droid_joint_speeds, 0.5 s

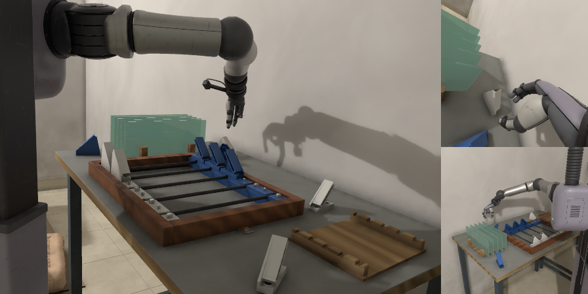R joints 104 76 62 88 -97 -38 24, 548 -385 921, 2 7 -100, 100 -9 2, 38, tips 13 14 104, 20 65 106, 6 64 105, -8 34 55. Torso joints 785. Base. Camera -670 -551 1113, 96 15 -22, 17 -98 7

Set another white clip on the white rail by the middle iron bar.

[-0.19, -0.29, 0.07, -0.25, -0.27, -0.05, 0.78, 0.54, 0.000, 0.000, 0.000, 0.000, 0.000, 0.000, 0.000, 0.000, 0.000, 0.000, 0.000, 0.000, 0.001, 0.000, 0.000, 0.000]
